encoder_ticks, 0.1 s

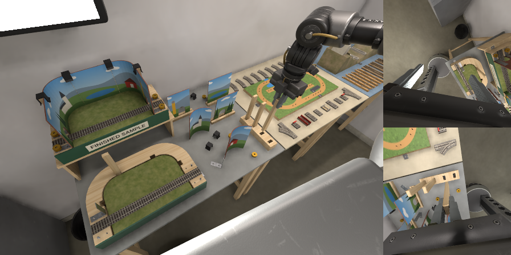R joints 106 67 -117 94 -77 5 19, 463 -537 260, 1 0 -100, -99 -13 -1, 11. L joints 164 59 -135 135 -84 39 -151, 331 400 498, 0 0 -100, 82 -57 0, 110. Torso joints 927. Base. Head -23 52. Camera 120 -30 766, 57 -24 -79, -39 -92 0
3251,2815,716,3120,1175,2106,2261,11,3917,2714,517,3586,1094,2497,334,110,927,0,0,2048,1786,2639

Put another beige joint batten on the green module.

3284,2822,698,3263,1173,2088,2390,0,3918,2714,516,3584,1092,2498,331,110,926,0,0,2048,1786,2639
